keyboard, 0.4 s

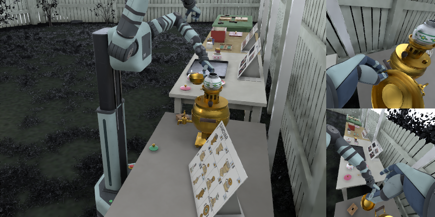R 152 274 1683, -21 91 36, 86 0 50, 43, tips 13 1 104, 13 77 105, 5 37 62, -8 34 56. L 256 608 1670, -38 64 -66, -92 -23 31, 0, tips 13 -34 104, 19 -43 105, 4 -43 104, -9 -39 102. Base. Camera 1611, 0 44 90, 100 0 0

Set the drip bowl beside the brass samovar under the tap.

L> a56 f63 s20 e8
